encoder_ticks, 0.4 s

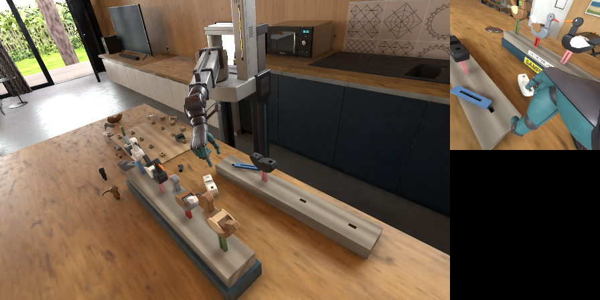R joints -38 87 138 14 -46 18, 603 512 1006, -17 39 -90, 93 38 -1, 42, tips 15 6 120, 15 90 121, 7 36 87, -8 31 78, -18 32 70. Torso joints 709. Base. Camera 1115 1103 1541, -58 -60 -54, -66 74 -11
1620,3043,138,2205,1529,2257,42,15,6,120,15,90,121,7,36,87,-8,31,78,-18,32,70,709,0,0,2048

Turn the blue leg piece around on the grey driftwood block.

1486,3064,167,1916,1448,2456,21,16,22,105,16,75,105,7,36,87,-8,31,78,-18,32,71,709,0,0,2048
